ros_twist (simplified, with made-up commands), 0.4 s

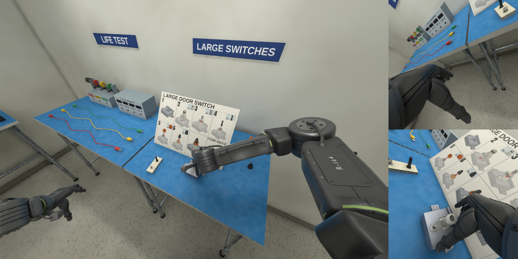R 500 -90 46, 5 4 -100, 100 1 5, 60, tips 13 -10 104, 13 89 104, 5 37 63, -8 35 53, -18 33 49. L 416 386 36, 0 0 -100, -100 0 0, 81, tips 13 10 103, 18 -89 104, 3 -90 105, -11 -90 102, -24 -88 86. Base. Head -10 40. Camera 150 -27 568, 75 -13 -65, -17 -99 -1

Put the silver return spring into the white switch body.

right_twist: {linear: {x: 0.002, y: 0.008, z: 0.043}, angular: {x: 0.00, y: 0.00, z: 0.05}}
right_gripper: {position: 0.042}
right_thumb: {thumb_x: 0.000, thumb_y: 0.039, thumb_z: 0.002}
right_index: {index_x: 0.000, index_y: -0.026, index_z: 0.003}
right_middle: {middle_x: 0.000, middle_y: 0.000, middle_z: 0.000}
right_ring: {ring_x: 0.000, ring_y: -0.001, ring_z: 0.004}
right_little: {little_x: 0.000, little_y: 0.000, little_z: 0.000}
left_twist: {linear: {x: 0.000, y: 0.000, z: 0.000}, angular: {x: 0.00, y: 0.00, z: 0.00}}
left_gripper: {position: 0.081}
left_thumb: {thumb_x: 0.000, thumb_y: 0.000, thumb_z: 0.000}
left_index: {index_x: 0.000, index_y: 0.000, index_z: 0.000}
left_middle: {middle_x: 0.000, middle_y: 0.000, middle_z: 0.000}
left_ring: {ring_x: 0.000, ring_y: 0.000, ring_z: 0.000}
left_little: {little_x: 0.000, little_y: 0.000, little_z: 0.000}
cmd_vel: {linear: {x: 0.000, y: 0.000}, angular: {z: 0.000}}
head: {pan: 0.00, tilt: 0.00}
